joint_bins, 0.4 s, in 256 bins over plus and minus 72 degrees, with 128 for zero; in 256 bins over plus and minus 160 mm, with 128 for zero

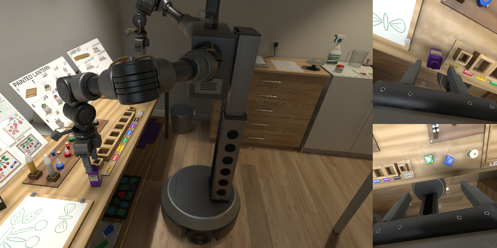R joints 117 31 -94 128 -84 24 -172, 413 -192 269, 0 0 -100, 0 -100 0, 110. L joints 112 64 -127 101 -72 6 132, 455 502 102, 0 0 -100, 12 -99 0, 58. Torso joints 729. Base. Camera 118 1092 668, 1 -84 -54, -100 -5 5

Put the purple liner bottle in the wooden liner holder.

128 128 128 129 128 128 128 255 115 128 131 124 136 123 125 56 129 128 128 128
